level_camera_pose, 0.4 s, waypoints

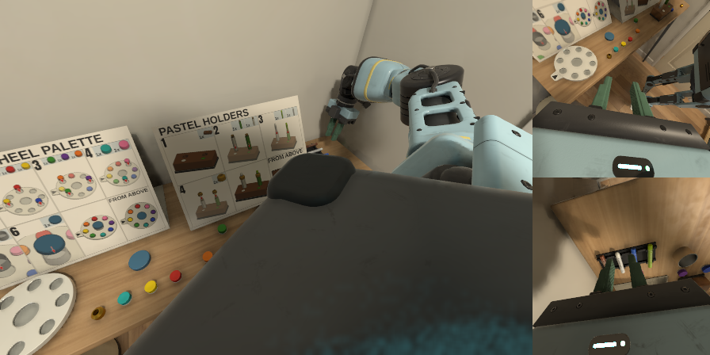R 253 464 680, -18 98 -11, 43 -2 -90, 25. L -448 300 -124, 39 64 67, 87 -2 -49, 34. Base. Head -54 46. Camera 548, 0 72 70, 100 0 0
R563616420482598489543498410025 L388575219539564567587498451034 B500500500 E500500

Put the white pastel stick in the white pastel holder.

R558628420482598490543499410025
